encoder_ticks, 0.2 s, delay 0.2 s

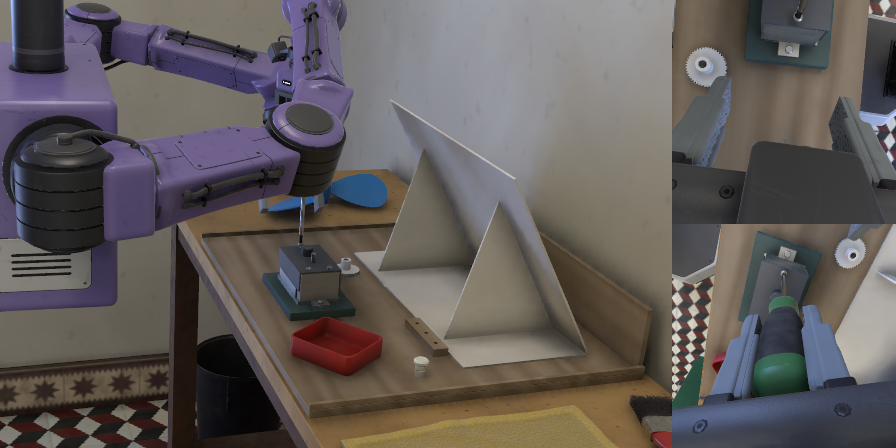R joints 91 -16 113 65 -42 -145 -165, 430 160 1049, 0 0 -100, 85 52 0, 30. L joints 120 80 55 116 -34 -77 -44, 434 245 938, -1 -58 -82, -100 1 0, 78. Torso joints 710. Base. Camera 29 -1315 1486, 28 90 -34, 96 -27 7
3080,1869,3338,2786,1572,397,175,30,3412,2953,2674,3363,1661,1170,1552,78,710,0,0,2048

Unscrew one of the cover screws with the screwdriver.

3159,1905,3270,2795,1624,487,416,0,3412,2952,2674,3362,1662,1169,1553,78,710,0,0,2048
